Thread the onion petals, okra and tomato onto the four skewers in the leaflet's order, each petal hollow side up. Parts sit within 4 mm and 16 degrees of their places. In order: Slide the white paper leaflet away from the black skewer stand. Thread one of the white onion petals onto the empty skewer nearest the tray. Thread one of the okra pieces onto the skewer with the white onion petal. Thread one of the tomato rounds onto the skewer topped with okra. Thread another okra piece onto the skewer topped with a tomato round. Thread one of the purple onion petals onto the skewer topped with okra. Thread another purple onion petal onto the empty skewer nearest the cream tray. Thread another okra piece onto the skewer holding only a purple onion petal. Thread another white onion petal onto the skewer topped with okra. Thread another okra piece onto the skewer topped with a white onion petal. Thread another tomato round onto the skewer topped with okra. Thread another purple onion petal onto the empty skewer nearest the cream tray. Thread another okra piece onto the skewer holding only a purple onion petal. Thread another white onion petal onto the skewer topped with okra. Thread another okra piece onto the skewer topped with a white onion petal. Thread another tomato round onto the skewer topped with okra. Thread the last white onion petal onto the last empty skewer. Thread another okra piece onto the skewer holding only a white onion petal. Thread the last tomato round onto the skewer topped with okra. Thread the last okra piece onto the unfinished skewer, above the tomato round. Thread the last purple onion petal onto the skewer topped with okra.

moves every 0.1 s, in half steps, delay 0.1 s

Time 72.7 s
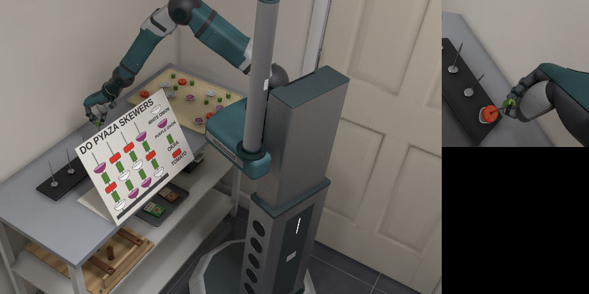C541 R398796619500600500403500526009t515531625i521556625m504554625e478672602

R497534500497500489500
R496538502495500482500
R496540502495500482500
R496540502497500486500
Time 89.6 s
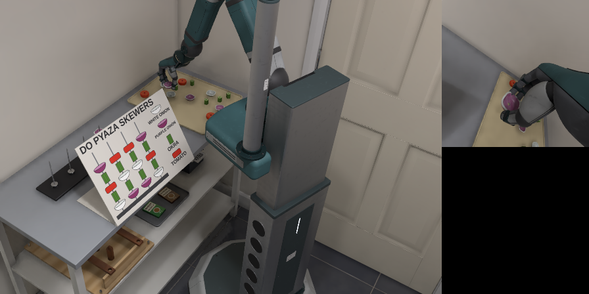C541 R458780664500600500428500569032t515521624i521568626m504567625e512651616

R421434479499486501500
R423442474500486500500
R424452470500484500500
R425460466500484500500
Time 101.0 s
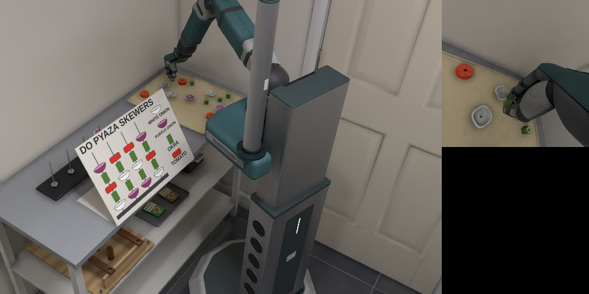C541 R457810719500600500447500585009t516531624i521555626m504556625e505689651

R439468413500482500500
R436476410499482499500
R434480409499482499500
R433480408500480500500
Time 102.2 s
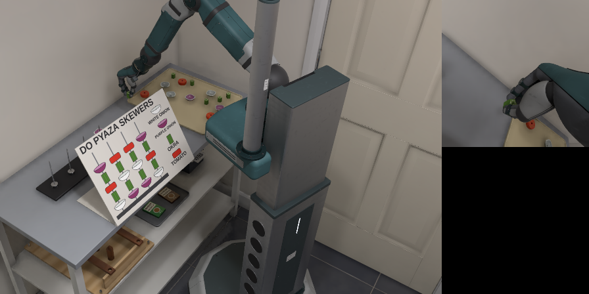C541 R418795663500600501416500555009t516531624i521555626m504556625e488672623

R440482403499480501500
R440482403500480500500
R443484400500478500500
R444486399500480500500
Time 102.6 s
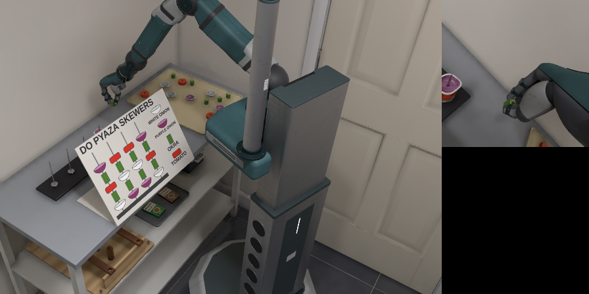C541 R406792644500600500409500541009t516531624i521555626m504556625e484670613

R445488397499480501500
R450490396500480500500
R454494394500480500500
R458496395500480500500
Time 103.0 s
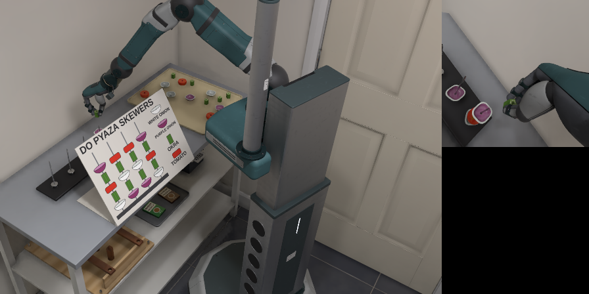C541 R395790623500600500404500527009t516531624i521555626m504556625e480670604

R464502404500482500500
R470508418500486500500
R482514443499490501500
R490514466
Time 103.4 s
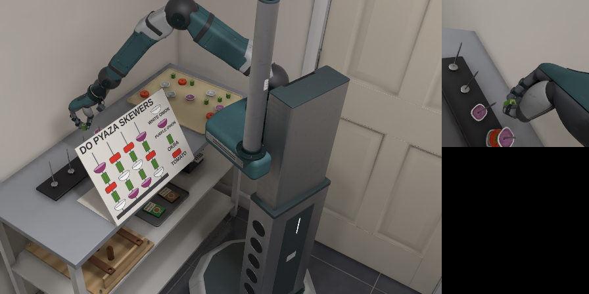C541 R388790605500600500401500515009t516531624i521555626m504556625e477673595

R497510486
hold
hold
Ri500493497m500497499
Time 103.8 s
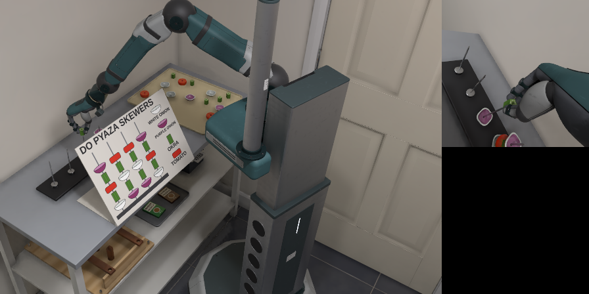C541 R387792602499600500401500514009t516531624i521555626m504556625e475674594

R500500500
R501504499
R501510499
R501514499
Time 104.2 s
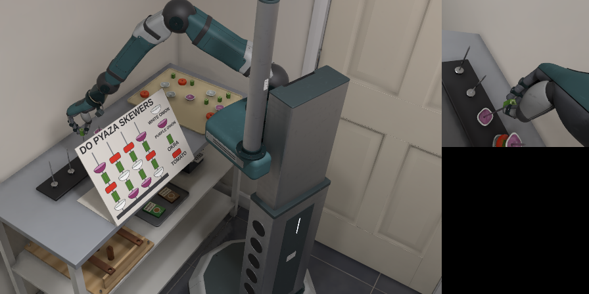C541 R388793602499600500401499514009t515531624i521555625m504556626e475674594

R500518500501500499500
R500524500500500497500
R500530500500500494500
R497534500498500487500
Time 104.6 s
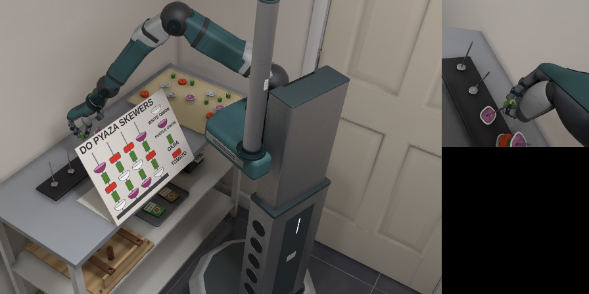C541 R388797602501600500401501514009t515531624i521555625m504556626e474677594

R494538500498500482500
R494542500498500482500
R497544500498500485500
R497544500
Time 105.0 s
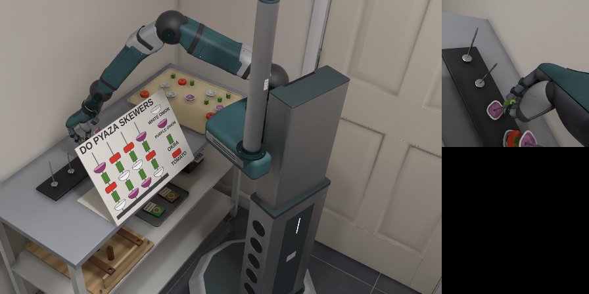C541 R387806602513599498402513514009t515531625i521554625m504555625e470684594

R499544501500500497500
R500542500i500495498m500498499
R500538500
R500534500
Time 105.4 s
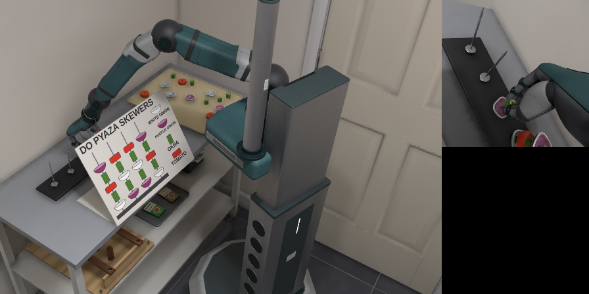C541 R387815602516599498402516514009t515531625i522554625m504555625e466692595

R500528500
R500520500
R500514500
hold
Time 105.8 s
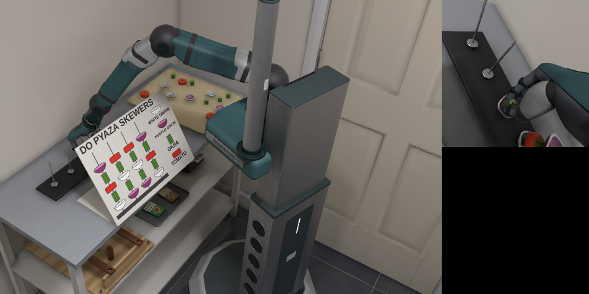C541 R387820602516599498402516514009t515531625i522554625m503555625e465696595

hold
hold
hold
Rt500506499i499498500m500499500
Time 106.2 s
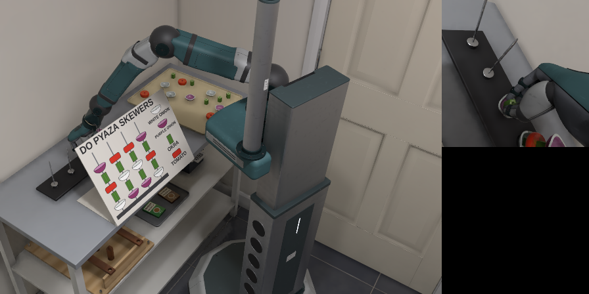C541 R387820602516599498402516514009t515531625i522554625m503555625e465697595

R499498499t500501500i500500501m500499500
R499496499t500498500i500502500m500502500
R500494500t500496499i501504499m500504499
R500482500t500491499i501516500m500509499
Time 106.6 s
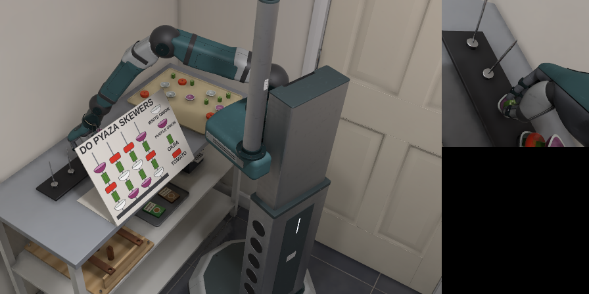C541 R387820602515599498402516514012t515529625i522555626m503556626e465697595

R500466500t500479499i500523500m500520500
R501438501t500480500i499524500m500524500
R501416501500500503500t500487500i499517499m501520500
R503422503502500510500t500496500i499509500
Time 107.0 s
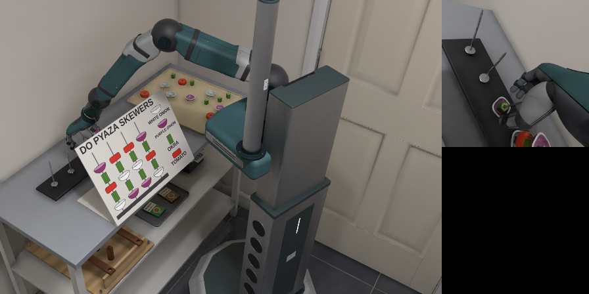C541 R387810602515599498402515514054t515510624i522580625m503578625e467691595

R507442504502500515500
R509456508502502518500
R509458511502502518500
R515456531502506513500
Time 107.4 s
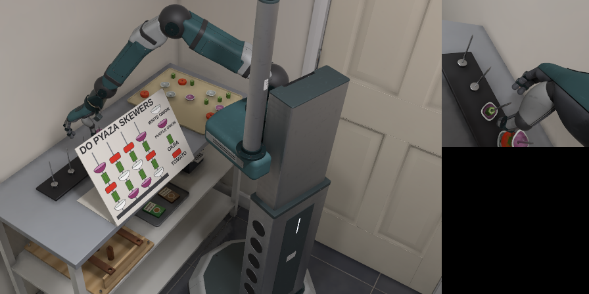C541 R388798603503600499401503515062t515508624i521585626m504585625e472679594

R525458553502510504500
R534472575500514500500
R541490588499518499500
R546502597499520499500
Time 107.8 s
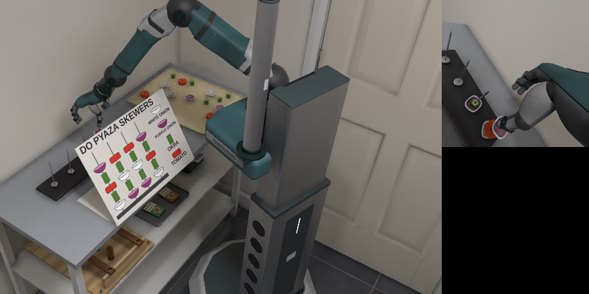C541 R393791615499600500403499523062t515508624i521585626m504585625e478672598

R549508600501520499500
R553512601501520499500
R555512603500520500500
R556516601500522500500
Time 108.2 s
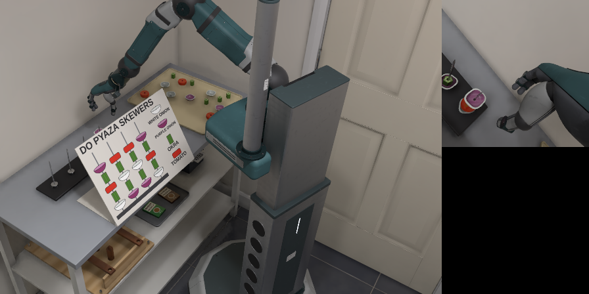C541 R404793635500600500407500537062t515508624i521585626m504585625e481670607

R557516600500522500500
R560518597500520500500
R563520597501520499500
R564524595501520499500
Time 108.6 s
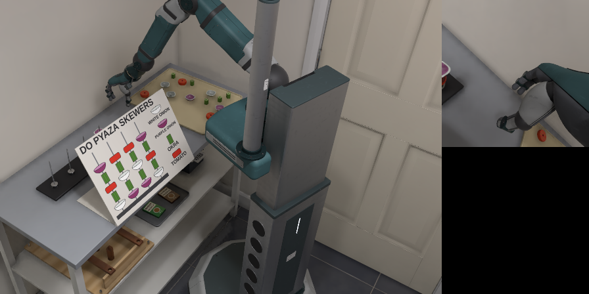C541 R415796655500600500414500551062t515508624i521585626m504585625e485671617

R566524594500522500500
R567526592500522500500
R568528591500520500500
R570530589501520499500
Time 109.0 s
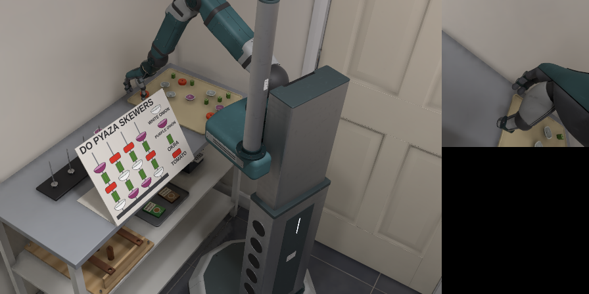C541 R429802674500600499423500564062t515508624i521585626m504585625e490674627

R571530588500520500500
R570532587501520501500
R570532587501520501500
R568536585500520500500
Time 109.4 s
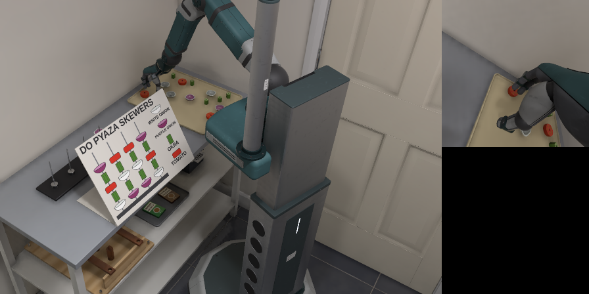C541 R443809691500600500433500574062t515508624i521585626m504585625e495680638

R567540584500518500500
R559542574501516499500
R549540562501514501500
R533534541
